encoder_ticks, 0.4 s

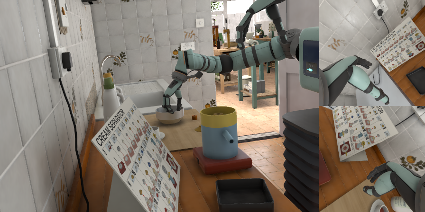R joints 63 44 -45 87 85 -92 53, 570 -159 183, -9 -7 -99, 93 35 -11, 18, tips 13 24 104, 20 54 105, 6 55 105. L joints 78 93 -38 100 127 -108 64, 443 381 451, 0 0 -100, -100 0 0, 81, tips 13 10 103, 18 -89 104, 3 -90 105. Torso joints 377. Base. Camera 747 1065 502, -9 -97 -23, -99 12 -10
2764,2550,1532,3037,3020,1002,2656,18,13,24,104,20,54,105,6,55,105,2937,3108,1612,3190,3488,824,2778,81,13,10,103,18,-89,104,3,-90,105,377,0,0,2048

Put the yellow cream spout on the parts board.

2860,2479,1490,3064,3123,908,2726,11,13,24,104,20,54,105,5,54,106,2936,3109,1612,3190,3488,824,2778,81,13,10,103,18,-89,104,3,-90,105,377,0,0,2048
